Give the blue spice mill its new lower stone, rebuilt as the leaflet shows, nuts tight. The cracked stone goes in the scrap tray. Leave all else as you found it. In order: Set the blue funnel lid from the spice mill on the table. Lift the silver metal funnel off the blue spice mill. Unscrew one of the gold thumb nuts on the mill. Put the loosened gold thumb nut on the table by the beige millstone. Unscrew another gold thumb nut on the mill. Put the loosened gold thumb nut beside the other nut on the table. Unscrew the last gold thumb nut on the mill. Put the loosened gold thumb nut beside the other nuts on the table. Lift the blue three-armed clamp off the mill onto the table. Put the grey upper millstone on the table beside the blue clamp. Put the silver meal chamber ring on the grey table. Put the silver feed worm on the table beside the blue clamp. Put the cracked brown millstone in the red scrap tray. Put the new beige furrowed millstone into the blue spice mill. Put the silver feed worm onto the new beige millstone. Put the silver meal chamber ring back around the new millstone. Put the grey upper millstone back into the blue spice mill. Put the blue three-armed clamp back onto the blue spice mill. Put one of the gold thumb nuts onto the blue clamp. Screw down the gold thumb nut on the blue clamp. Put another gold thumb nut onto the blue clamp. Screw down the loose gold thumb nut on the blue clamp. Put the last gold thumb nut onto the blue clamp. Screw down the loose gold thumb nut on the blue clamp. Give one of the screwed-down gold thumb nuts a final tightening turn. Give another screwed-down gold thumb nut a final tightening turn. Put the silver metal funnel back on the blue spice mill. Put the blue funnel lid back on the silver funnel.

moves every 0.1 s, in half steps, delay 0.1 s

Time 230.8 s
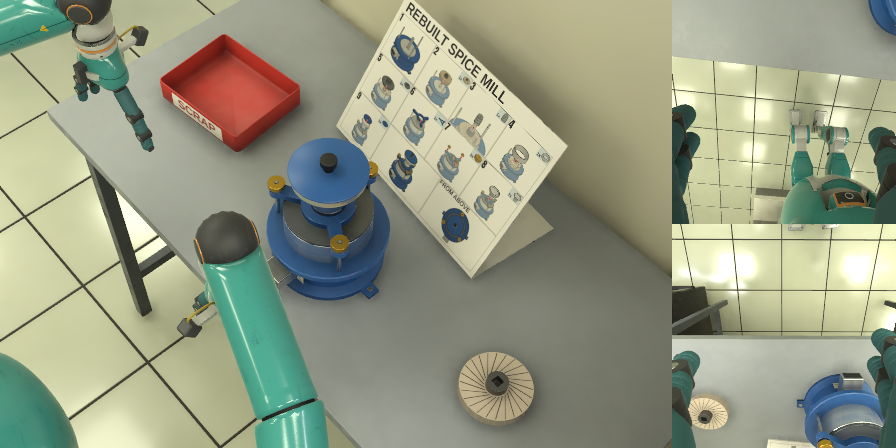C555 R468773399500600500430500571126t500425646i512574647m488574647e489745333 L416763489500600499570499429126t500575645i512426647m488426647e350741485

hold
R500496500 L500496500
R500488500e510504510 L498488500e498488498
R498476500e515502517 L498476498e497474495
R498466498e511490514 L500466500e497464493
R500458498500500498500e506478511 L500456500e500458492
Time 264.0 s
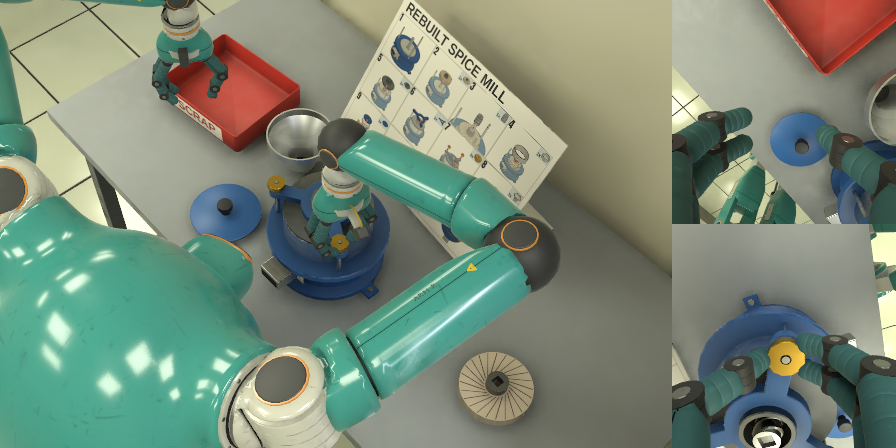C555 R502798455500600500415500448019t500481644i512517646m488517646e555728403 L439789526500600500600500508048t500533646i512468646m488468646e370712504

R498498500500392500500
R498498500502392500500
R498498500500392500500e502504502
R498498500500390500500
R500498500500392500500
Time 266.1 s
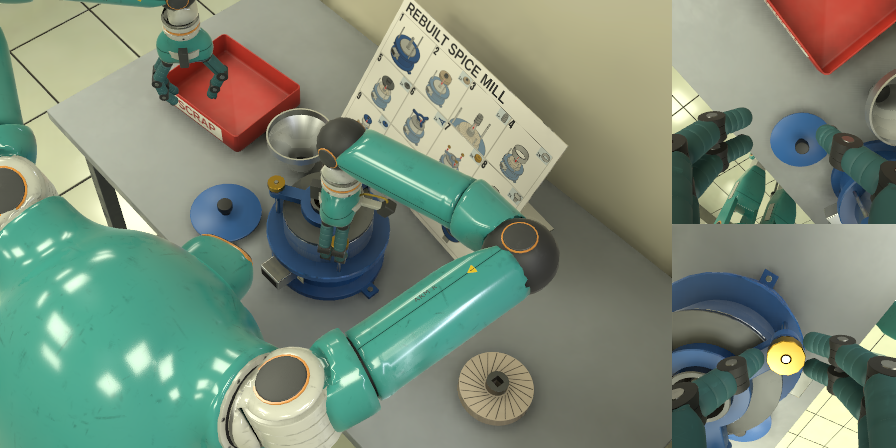C555 R501797455500600500463500407030t500476645i512523647m488523647e555730403 L439789526500600500600500508048t500533646i512468646m488468646e370712504

R500500498500608500500
R500500500500608500500m500501500
R500500500498608500500t500499501
R500500500498608500500e496486501
R500500498500608500500
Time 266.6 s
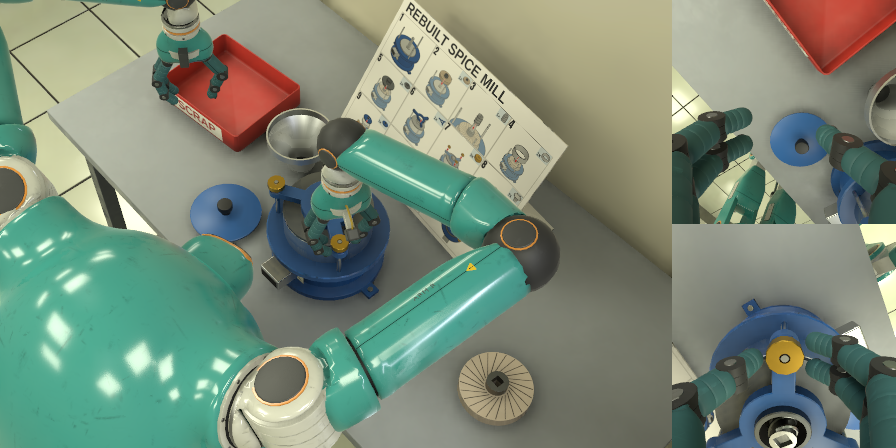C555 R501797455500600500403500474032t500475645i512524647m488524647e554728403 L439789526500600500600500508048t500533646i512468646m488468646e370712504

R500498498500608498500
R500500498500608500500
R500500500500608500500e498488500
R500500500500606500500
R498500500500606500500
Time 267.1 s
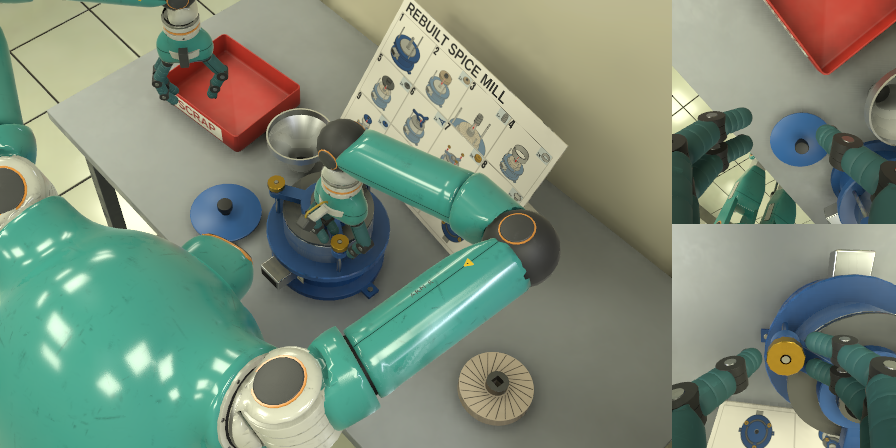C555 R502797455500600500429500570033t500474646i512524647m488525647e554725403 L439789526500600500600500508048t500533646i512468646m488468646e370712504

R498500500500608500500e496486501
R500500500500610500500
R500498500500608500500
R498500502500606500500e496486501
R498500502500608500500
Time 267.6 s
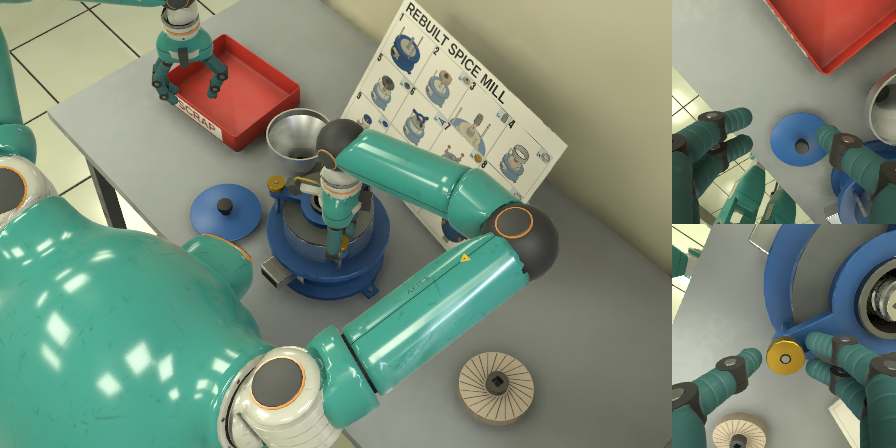C555 R501797455500600500533500594033t500474646i512524647m488525647e553722403 L439789526500600500600500508048t500533646i512468646m488468646e370712504

R500500500500606500500
R500500500500608500500
R500500500500608500500e491482502
R500500502498610500500
R500498502500600500500
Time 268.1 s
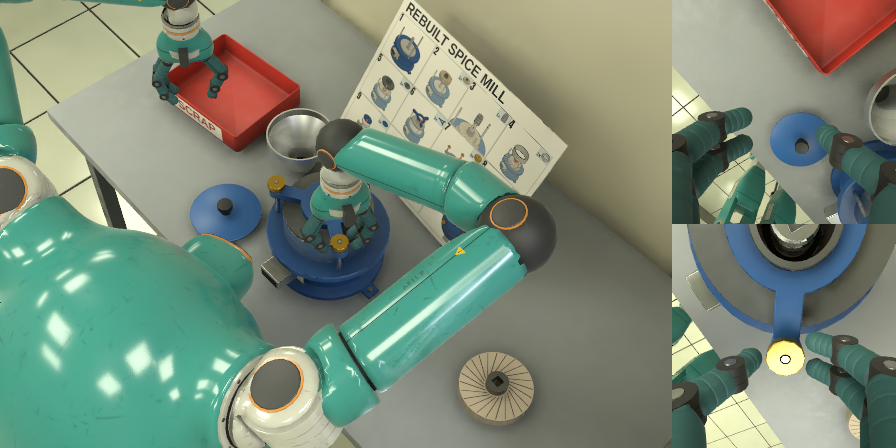C555 R501797455500600500595500531033t500474646i512524647m488525647e552718403 L439789526500600500600500508048t500533646i512468646m488468646e370712504

R500500500500562500500
hold
hold
hold
R500500500500496500500t500506500i500494500m500494500
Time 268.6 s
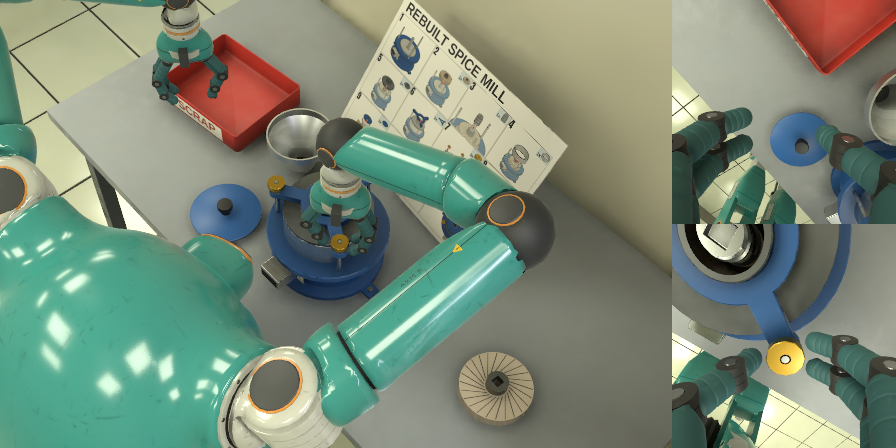C555 R501797455500600500599500483033t500474646i512524647m488525647e551717403 L439789526500600500600500508048t500533646i512468646m488468646e370712504

R500500500500492500500
R500500500500490500500t500506500i500494500m500494500
R500500500500490500500t500501500i500494500m500494500
R500500500500492500500t500504499i500497499m500497499
R500500500500484500500t500509497i500494498m500494498
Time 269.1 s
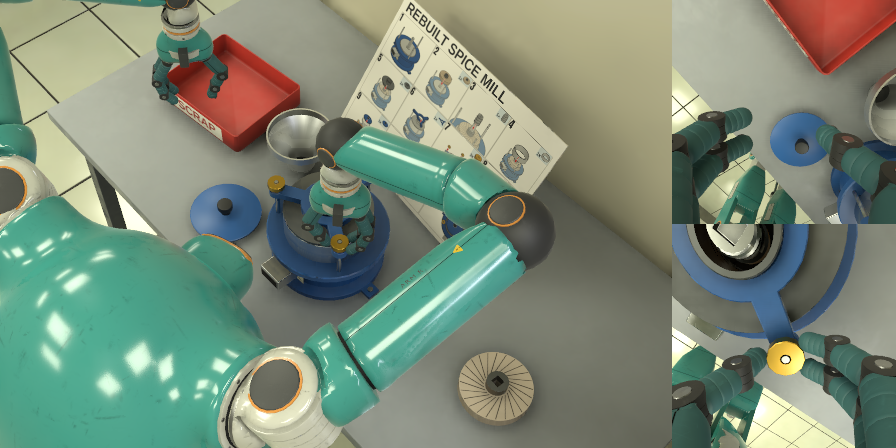C555 R501797455500600500600500490024t500478646i512519647m488519648e551717403 L439789526500600500600500508048t500533646i512468646m488468646e370712504

R498500500500448500500t500514494i500491496m500491496
R498500500500412500500t500515494i500490496m500490496e502506500
R500500498500396500500i500490496m500489496
R500498498502392500500
R502500500500390500500
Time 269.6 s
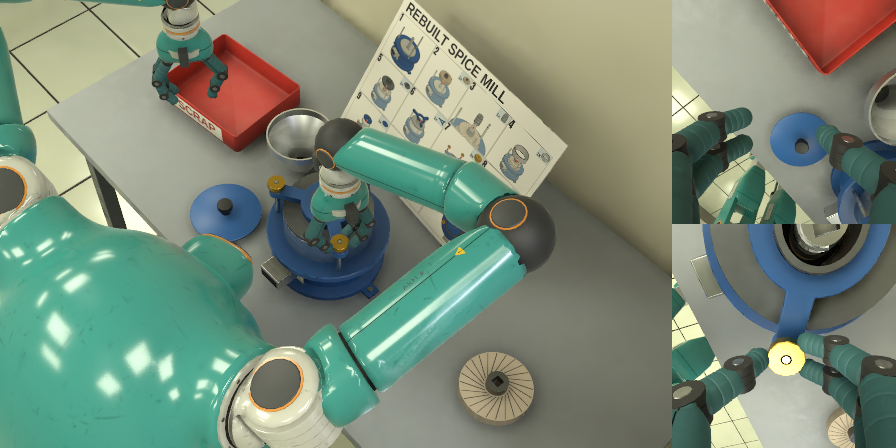C555 R501797455500600500589500546021t500481645i512518647m488519647e552719404 L439789526500600500600500508048t500533646i512468646m488468646e370712504

R502500500500392500500e502508498
R502498500500390502500
R502498500500390500500
R500500502500392500500
R500498502500392500500e502508500
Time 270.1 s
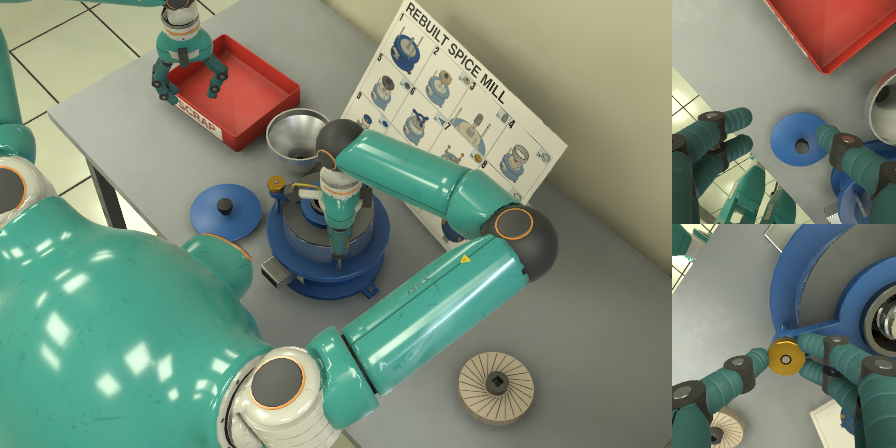C555 R501797455501600500495500600021t500481645i512518646m488518647e553723403 L439789526500600500600500508048t500533646i512468646m488468646e370712503

R500498502500392502500
R500498502500390502500
R500498502500390500500e502506500
R500498502500392500500
R500498502500392500500
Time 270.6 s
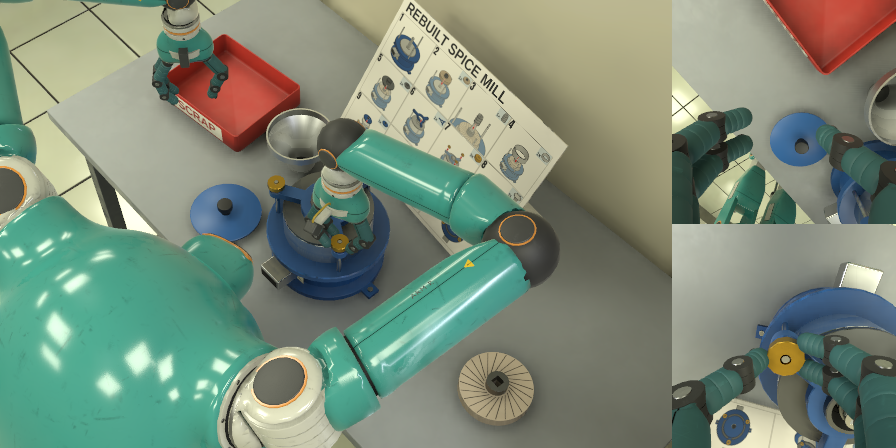C555 R502797455500600500411500546021t500480645i512518646m488518646e554725403 L439789526500600500600500508048t500533646i512468646m488468646e370712503

R500498502502392500500e502506500
R498498502500392500500
R498498502500392500500
R498498502500390502500
R498498502500392502500e500504500
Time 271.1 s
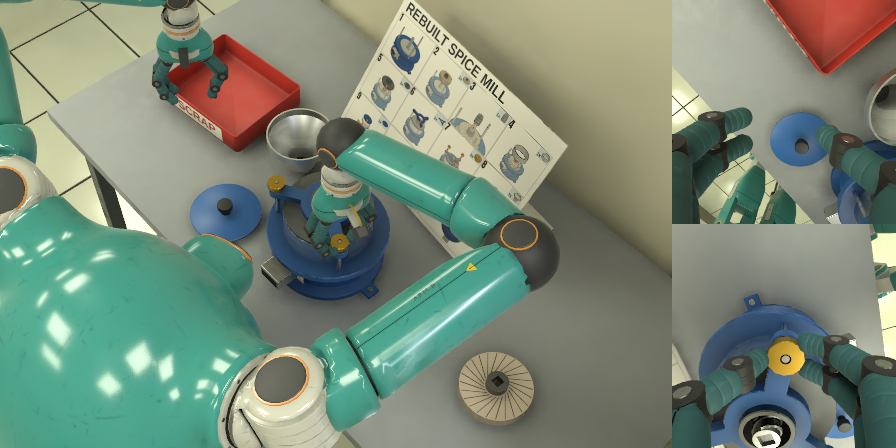C555 R502797455500600500415500448021t500480645i512518646m488518646e554728403 L439789526500600500600500508048t500533646i512468646m488468646e370712504

R498498502500392500500
R498498500500390500500
R498498500500392500500
R498498500500390500500e500504500
R498498500500390500500
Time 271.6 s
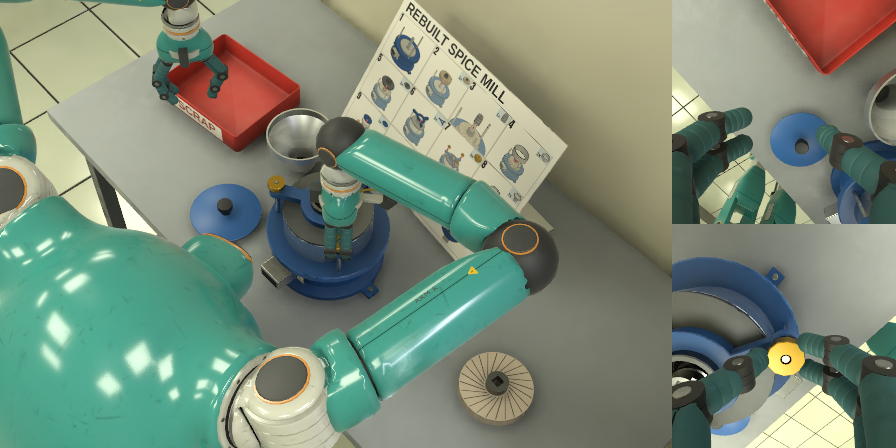C555 R501797455500600500502500400021t500480645i512518646m488518647e555731403 L439789526500600500600500508048t500533646i512468646m488468646e370712504

R498498500500398500500
R498500500500436500500
hold
R500498500
hold
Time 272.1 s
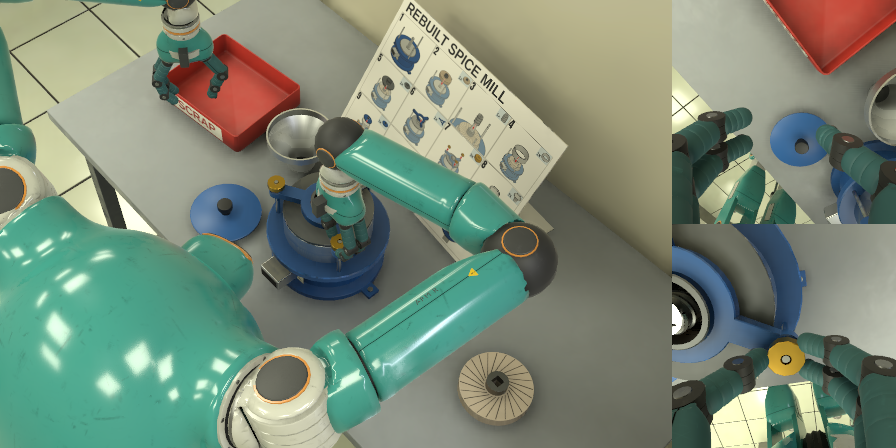C555 R501797455501600500557500418021t500480645i512518646m488518647e555732403 L439789526500600500600500508048t500533646i512468646m488468646e370712503

hold
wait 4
R500498500500504502500t500507498i500495499m500494499
R500498500500508502500t500501500i500499500m500499500
R500498500500516500500t500498500i500501500m500501500
R500498500500528500500t500497500i500503500m500502500e500490502
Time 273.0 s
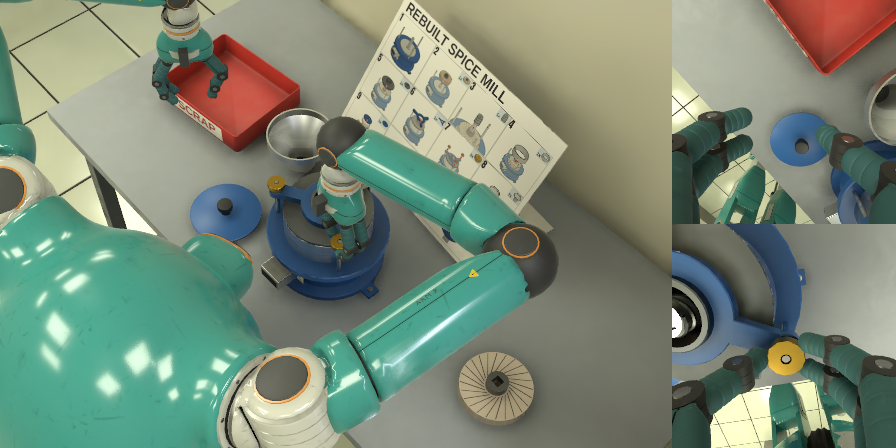C555 R501797455500600500553500415023t500479646i512519647m488520647e555732403 L439789526500600500600500508048t500533646i512468646m488468646e370712503

R500498500500560500500t500497499i500504499m500503499
R500500500500592500500t500497499i500504499m500503499
R500498500500606498500t500498500i500503500m500503500
R500500498498608500500t500498500e496488499
R500500500500606500500
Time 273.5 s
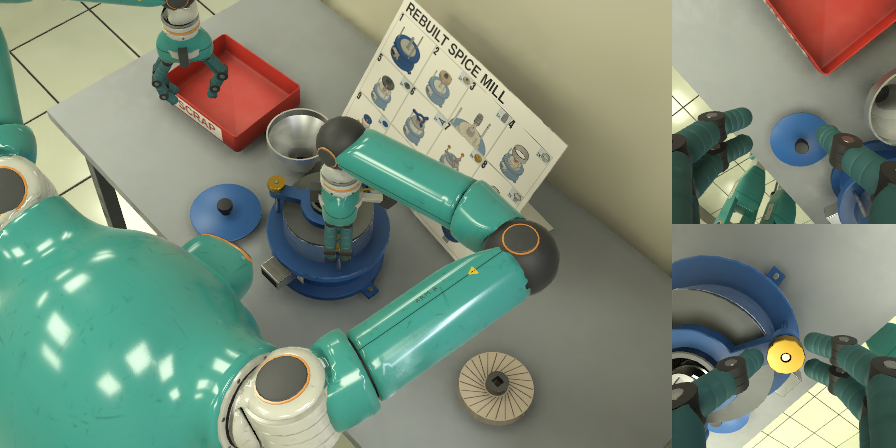C555 R501797455500600500483500402031t500475645i512523646m488523647e555731403 L439789526500600500600500508048t500533646i512468646m488468646e370712504

R502500500500608500500i500501500m500501500
R500502498498608500500e500492500
R500500498498608500500
R500500500500608500500
R500500500500608498500e498488500
